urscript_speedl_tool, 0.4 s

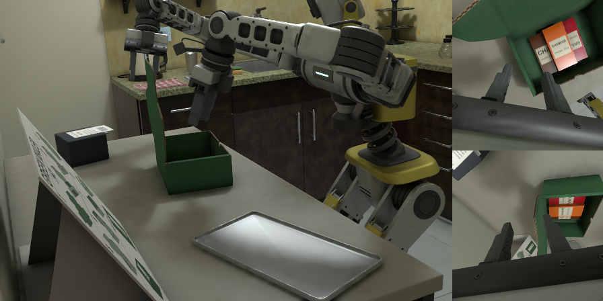R -236 222 1413, -11 88 -46, 94 24 23, 46. L -78 277 1147, -35 93 9, 39 6 92, 46. Base. Camera 447, -2 30 95, 100 7 0

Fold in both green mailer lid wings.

speedl(in_tool([0.000, 0.002, 0.003, 0.00, 0.00, 0.00]), a=5) # right
rq_move(149) # right
speedl(in_tool([-0.050, -0.162, -0.095, -0.27, 0.28, 1.23]), a=5) # left
rq_move(149) # left
set_base([0.000, 0.000, 0.000])
